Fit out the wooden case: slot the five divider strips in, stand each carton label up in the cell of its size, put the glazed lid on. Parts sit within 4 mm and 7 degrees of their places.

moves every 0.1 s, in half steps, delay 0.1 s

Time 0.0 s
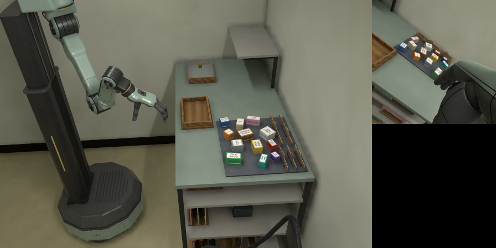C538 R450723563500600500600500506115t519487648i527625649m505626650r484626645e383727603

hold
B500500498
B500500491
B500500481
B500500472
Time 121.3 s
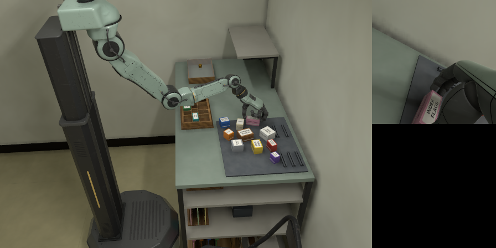C538 R582779628500600500597500476072t519509649i531602650m508600650r486548580e471722600

Rt500499500i500495500m500500499
Ri500495500m500501500
Rt500502500i499500500m500498500
R500496500t500508500i499500500m500496500r500500498
R500474500t501510500i500499500m500495499r500500496
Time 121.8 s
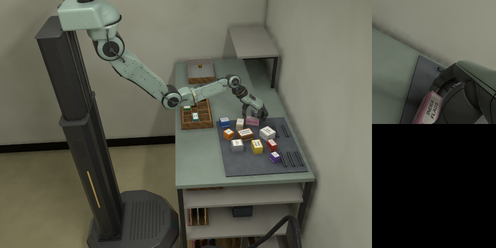C538 R582778628500600500597500476070t519509649i530599650m508598650r486548580e471722600

R500450500i500497500
R497432501t500508500i500496500m500495499r500500496
R488426504500494500500r500500497
R459442519497472501500r500500497
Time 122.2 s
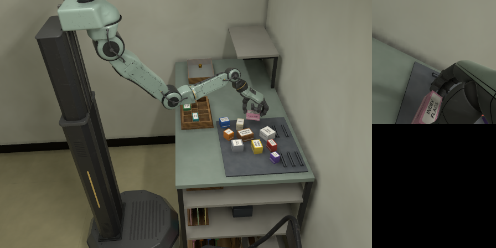C538 R581767629500600500597500476069t520511649i531599650m508598650r486549575e471722600

R428466533497452503500r500501497
R410484539497444503500
R406496539496440500500r500501497
R406502539496438500500
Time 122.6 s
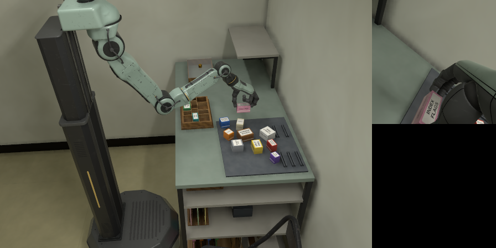C538 R563760637501600497598500517069t520511649i531599650m508598650r486550571e459730597

R405502541497438503500r500501497
R405502541497440503500
R405502541497440503500
R405502541497438501500r500501499
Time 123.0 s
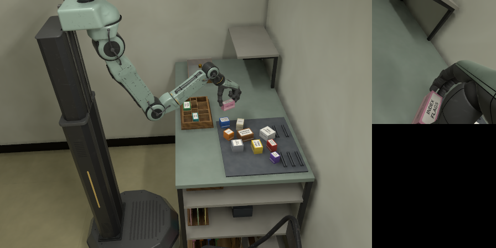C538 R545760645502600494584501555069t520511649i531599650m508598650r486550568e450734594

R405502541497438501500
R406502539497440501500
R406502539498440499500
R405502541498438499500
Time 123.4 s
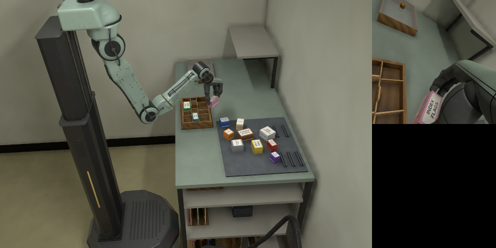C538 R525760654506600493550503586069t520511649i531599650m508598650r486551568e442737592

R405502541498440499500
R411504537498444499500
R422508530498450499500
R445518522497464501500
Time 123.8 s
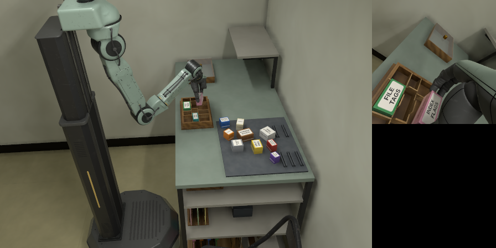C538 R505761662511599495509504600069t520511649i531599650m508598650r486551568e436738592

R469526514499478502500
R487520506
hold
hold
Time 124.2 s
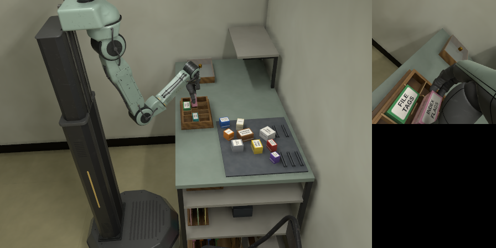C538 R499765665512599496495505600069t520511649i531599650m508598650r486551568e434739591

hold
R498500499499498502500
R498498499499496502500
R498498499
R498500499499498502500
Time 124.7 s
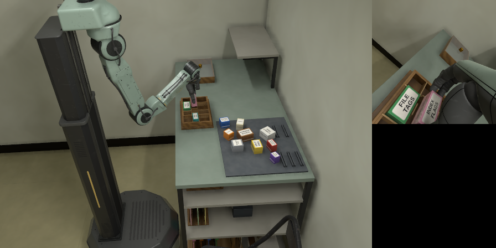C538 R499764665511599496493505600069t520511649i531599650m508598650r486551568e435738592

R500506500
R500508500
R497506501
R497504503
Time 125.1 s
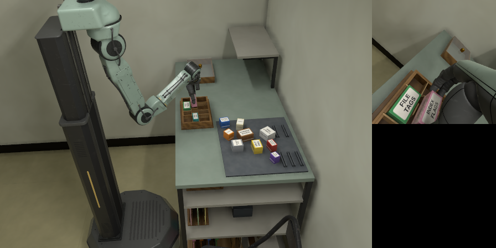C538 R498765665510599496492505600069t520511649i531599650m508598650r486551568e435738592

R497504501
R500508500501500503500
R508514497504500512500
R515520495507500522500
